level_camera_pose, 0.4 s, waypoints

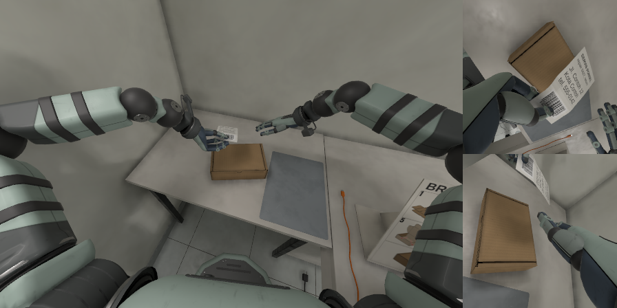R 163 413 405, -7 99 -11, -79 1 61, 27, tips 55 80 67, 22 115 87, 3 125 90, -15 118 86. L -23 374 373, 93 26 25, 25 -97 7, 0, tips 13 -33 104, 18 -41 105, 4 -42 105, -11 -38 102. Base. Head 6 50. Camera 1344, 0 77 63, 100 0 0
R541603351493599489421501561027t500500500i500500500m500500500r500500500 L494594343593526525525403507000t500500500i500500500m500500500r500500500 B500500500 E500500

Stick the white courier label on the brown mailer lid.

R541602351493599489421501561024t491507496i501505494m500504496r500503497 L496596343593526525525403507000t502488496i499509496m500504498 E499500
